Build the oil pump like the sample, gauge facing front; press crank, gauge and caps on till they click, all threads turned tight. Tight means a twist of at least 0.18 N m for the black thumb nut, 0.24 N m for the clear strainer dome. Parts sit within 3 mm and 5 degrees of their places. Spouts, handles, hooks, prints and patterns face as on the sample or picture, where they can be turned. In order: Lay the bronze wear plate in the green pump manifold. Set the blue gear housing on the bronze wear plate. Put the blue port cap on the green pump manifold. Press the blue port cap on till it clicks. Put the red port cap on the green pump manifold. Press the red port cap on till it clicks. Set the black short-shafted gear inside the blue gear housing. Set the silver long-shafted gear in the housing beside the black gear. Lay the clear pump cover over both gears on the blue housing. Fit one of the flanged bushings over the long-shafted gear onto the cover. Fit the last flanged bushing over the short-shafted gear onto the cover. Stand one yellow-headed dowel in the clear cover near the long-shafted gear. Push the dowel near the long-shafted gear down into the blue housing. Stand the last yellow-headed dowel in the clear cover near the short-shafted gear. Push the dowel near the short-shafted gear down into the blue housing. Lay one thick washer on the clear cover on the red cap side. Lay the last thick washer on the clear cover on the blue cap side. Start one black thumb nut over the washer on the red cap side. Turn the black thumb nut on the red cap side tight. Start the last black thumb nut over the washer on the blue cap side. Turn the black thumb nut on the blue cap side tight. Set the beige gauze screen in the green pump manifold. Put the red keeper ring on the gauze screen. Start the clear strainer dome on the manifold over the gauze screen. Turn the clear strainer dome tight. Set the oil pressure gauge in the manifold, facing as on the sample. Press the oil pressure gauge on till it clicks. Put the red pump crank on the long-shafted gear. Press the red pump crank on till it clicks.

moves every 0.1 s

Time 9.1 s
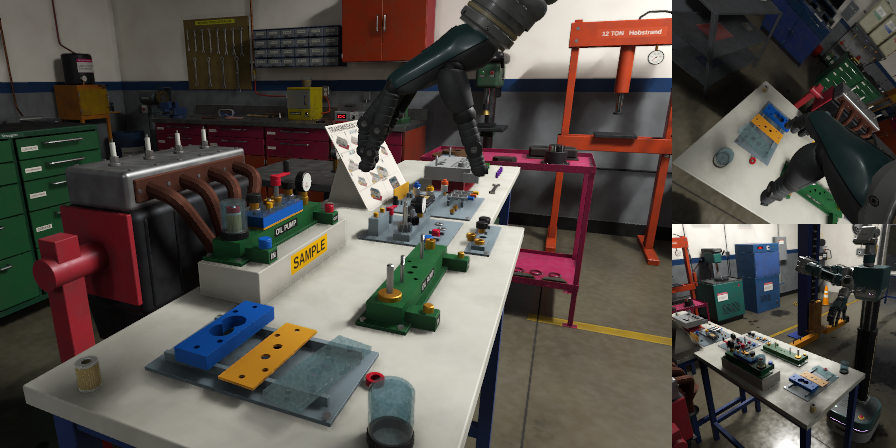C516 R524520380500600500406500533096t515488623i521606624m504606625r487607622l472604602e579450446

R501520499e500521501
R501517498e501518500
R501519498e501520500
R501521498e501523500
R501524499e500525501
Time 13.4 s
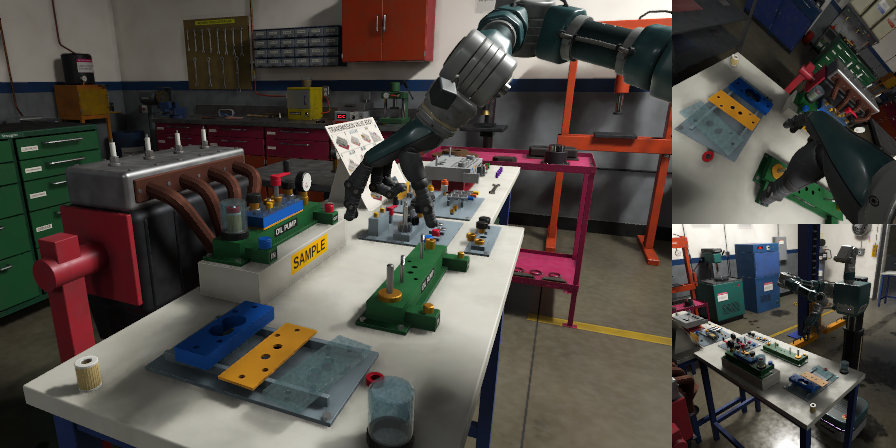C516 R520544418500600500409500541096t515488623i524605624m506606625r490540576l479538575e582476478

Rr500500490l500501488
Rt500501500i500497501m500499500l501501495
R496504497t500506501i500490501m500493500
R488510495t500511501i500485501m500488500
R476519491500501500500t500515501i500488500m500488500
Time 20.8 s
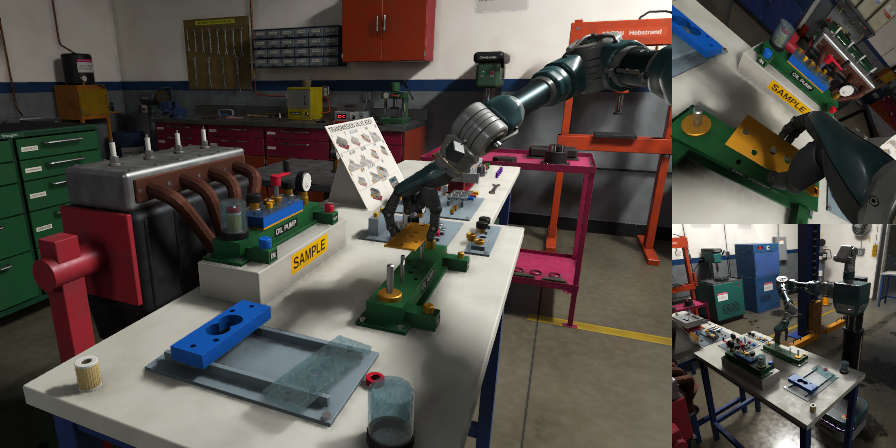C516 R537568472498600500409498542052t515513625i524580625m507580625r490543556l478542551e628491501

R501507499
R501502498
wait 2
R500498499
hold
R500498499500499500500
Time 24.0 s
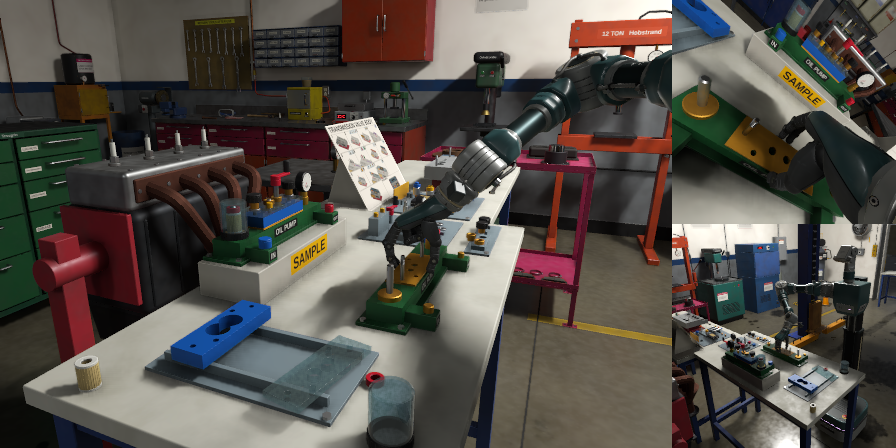C516 R537583472497600501408497540055t515511625i523581626m507581625r490543556l478542551e625500501

R501496499t500497500i500503500m500503500
R501490499t500494500i500507500m500506500r500498504l500498504
R500481498t500496500m500505500l500499503
R498466496r500498507l501498506
R493456493i500501500r500500504l501500503
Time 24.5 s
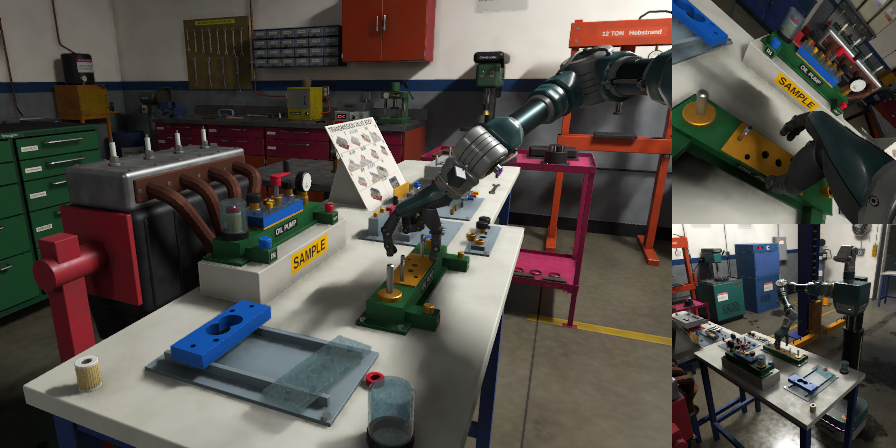C516 R537575471497600501408497540066t515506625i523588626m507587625r490541560l478540555e627497501

R479462483500501499500r500500504l500500503
R465477472r500500502l500500502e454484491
R456492466r500500502
R454500465r500500502
R456504465l501500501
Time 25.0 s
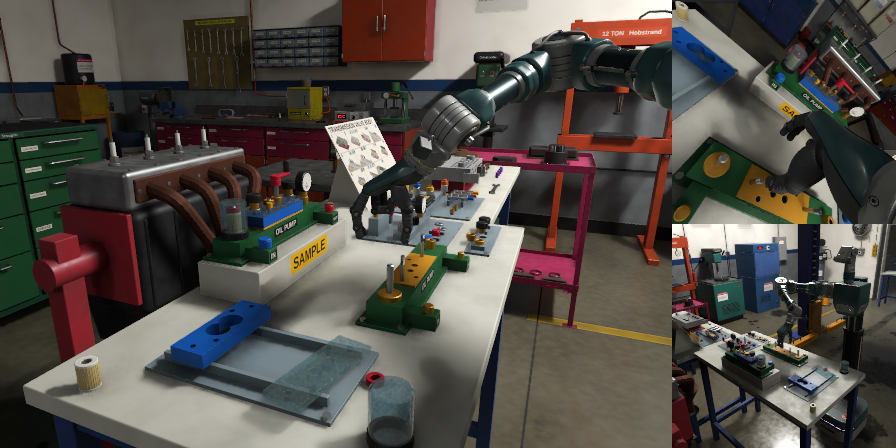C516 R519564458499600501409498541067t515506625i523588626m507587625r490541565l478540558e606490496

R456504465r500499501
R456505465500501500500r500499501
R455506464l500499501
R455506465e455505467
R456506465500500500500
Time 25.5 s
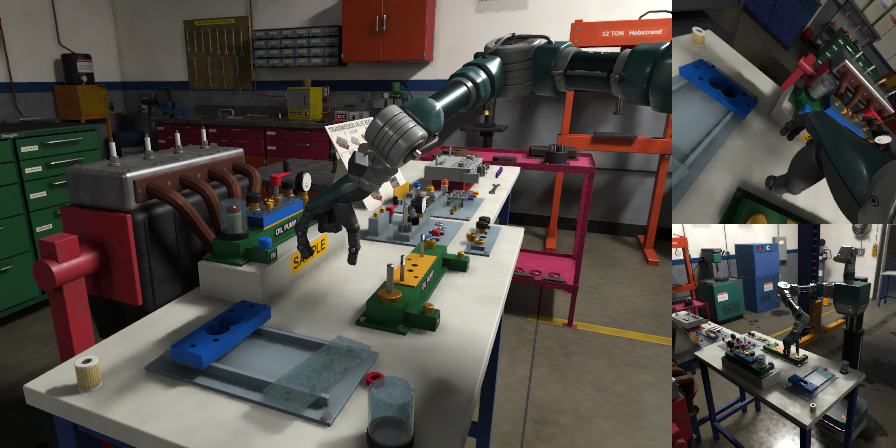C516 R498567442499600501409499542067t515506625i523588626m507587625r490540566l479539559e579493481

R456505465
R456506465
R455505465500501500500
R456505466
R460506468
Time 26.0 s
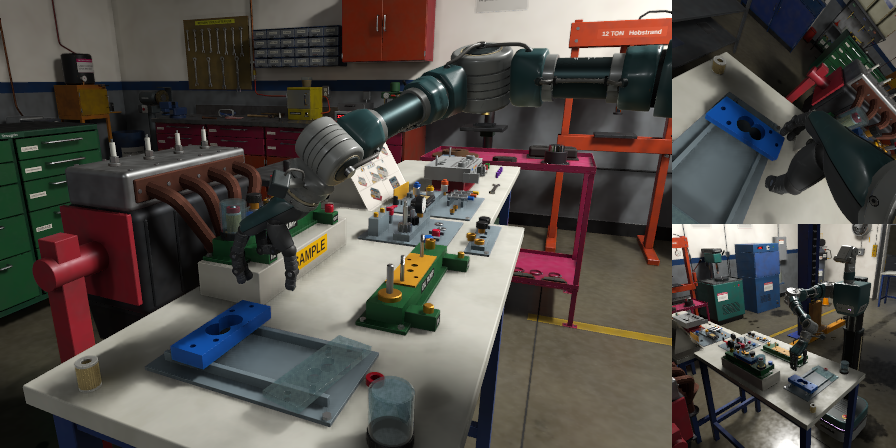C516 R474570425501600500409500543067t515506625i523588626m507587625r490540566l479539560e560499458

R466507473500500501500
R477508482
R488510490
R496508497e498515492
R500506499e499515497
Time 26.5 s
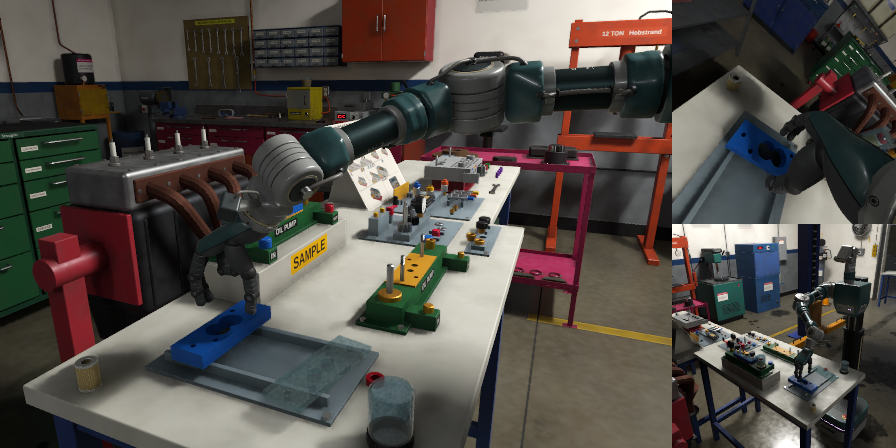C516 R461575414500600500409500542067t515506625i523588626m507587625r490540566l479539560e554506444

hold
hold
hold
hold
R498505501e501510497
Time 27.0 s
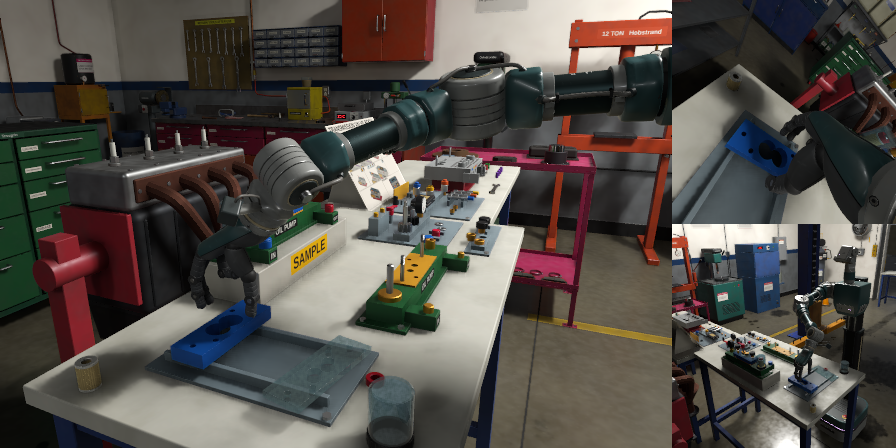C516 R461576415500600500410500543067t515506625i523588626m507587625r490540566l479539560e554507444

R496511503499501500500e500519494
R496518503e501524492
R497519503500501500500e501523491
R499516501e501519492
R500512500e502515494
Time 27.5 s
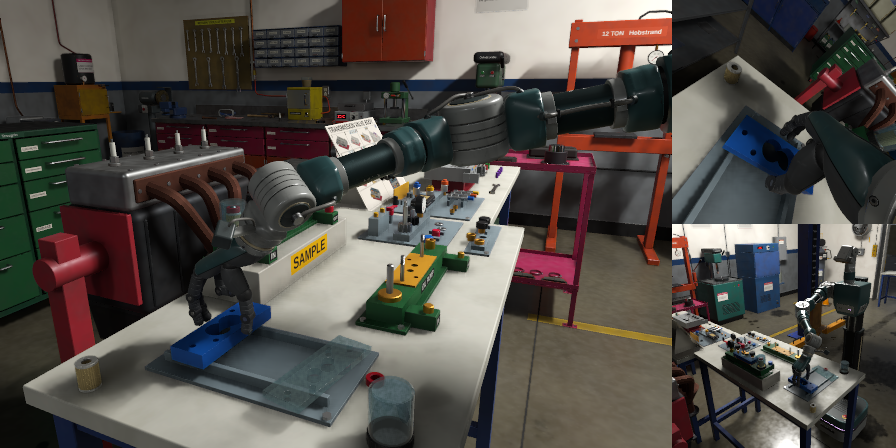C516 R459584416501600500410501544067t515506625i523588626m507587625r490540566l479539560e555517441

R501507499e501511495
R501504499e501508496
hold
hold
hold
Rt500504500i500496500m500495500
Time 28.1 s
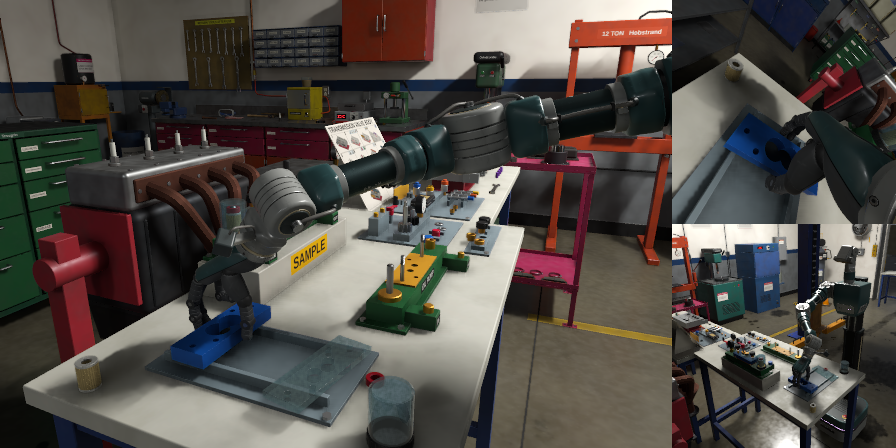C516 R459586416500600500410500544067t515506625i523588626m507587625r490540566l479539560e556520440

hold
Rt500504500m500495500
Rt500504500i500496500m500495500
Ri500496500m500495500
Rt500504500i500496500m500495500
Rt499499500i500495500m499500500
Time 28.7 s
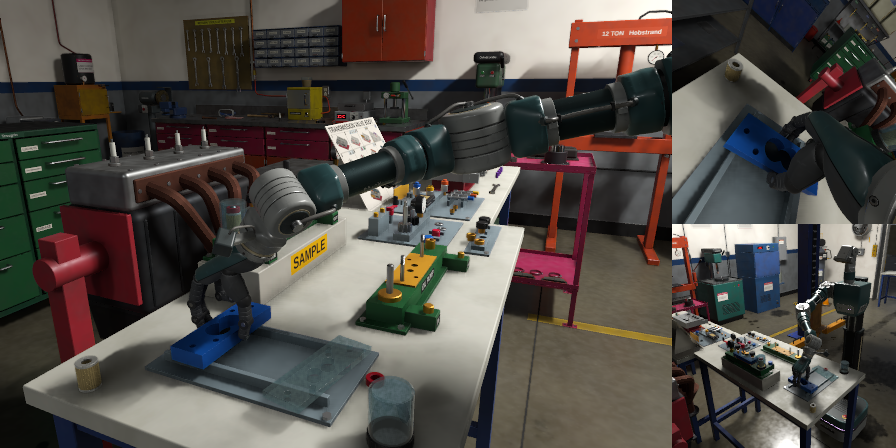C516 R459586416500600500410500544054t515511625i524580626m507580626r490540566l479539560e556520441

Ri500495500
Rt500504499i500499499m500497499
Rt501513498i500496499m500493498r500500498l500501498
Rt501521497i499493499m500490498r500500497l501500497
Rt501521497i499491499m500490498l501501497
R502495500t501521497i499489499m500488498r500500497l501501497
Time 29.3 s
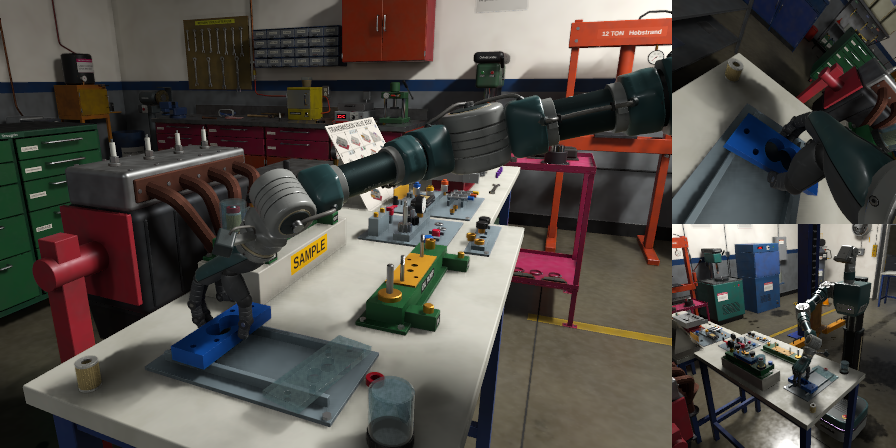C516 R459586416500600500410500544052t515513624i523579625m506579625r490540564l479539557e556520441

R503488501r500500497
R511482507r500500497l500500498
R526480517r500500497l500500498
R538481527
R543483531r500501497l500501498
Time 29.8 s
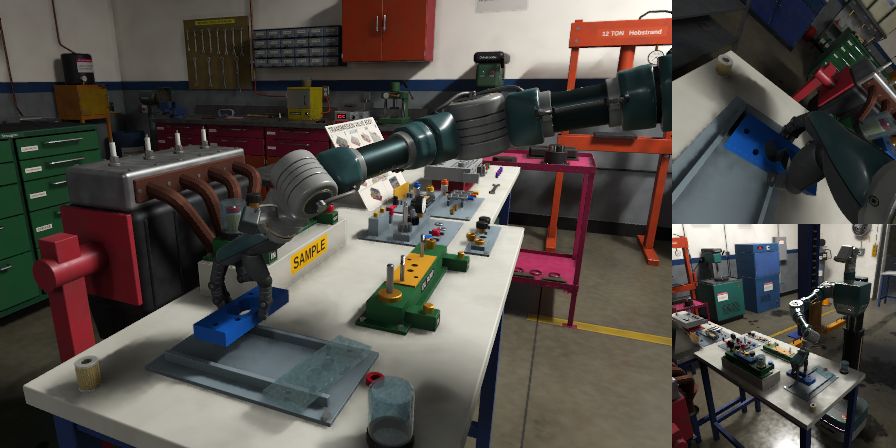C516 R466580421500600500410500544051t515513624i524579625m507579626r490540560l479540554e561516456

R544484530500499500500
R544486529
R544485529t502522497r500501498l500501498
R544485530
R544486530
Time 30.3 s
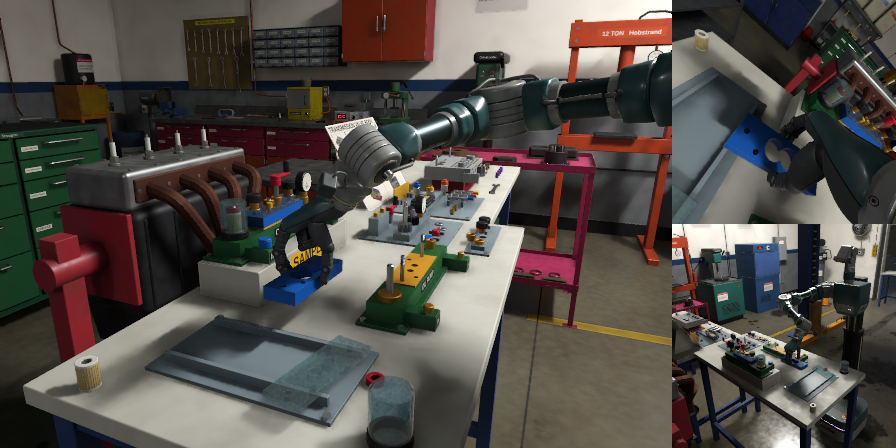C516 R488573437499600500410499543051t516513624i524579625m507579626r490541557l478542552e578511479

R543486530500499499500r499502499
R543486529
R543485529
R543485529
R543485529
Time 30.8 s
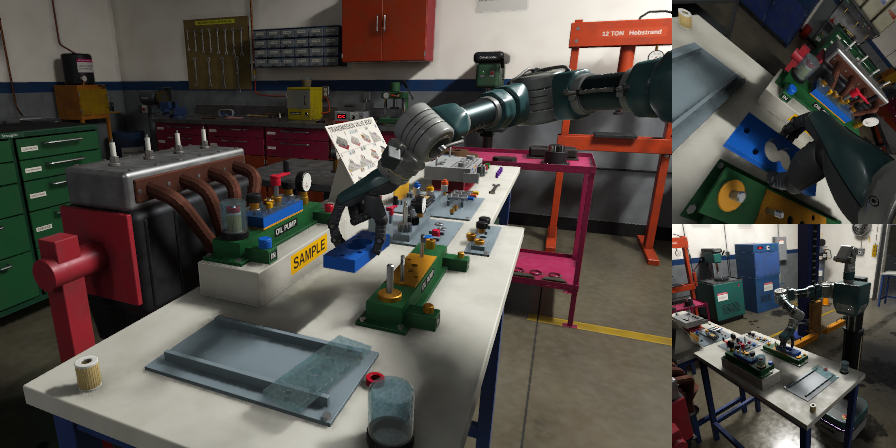C516 R513566455500600500409500542051t516513624i524579625m507579626r490543556l478542551e601507495

R543486529
R543487529500499499500
R540491527
R534498523
R524506516
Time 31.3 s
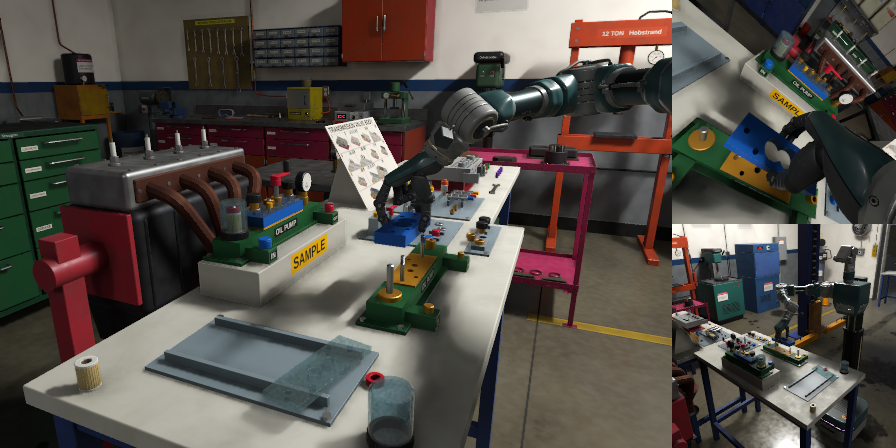C516 R534562470500600500409500542051t516513624i524579625m507579626r490543556l478542551e628504501

R513511508
R505510501500499500500
R501506499
hold
hold
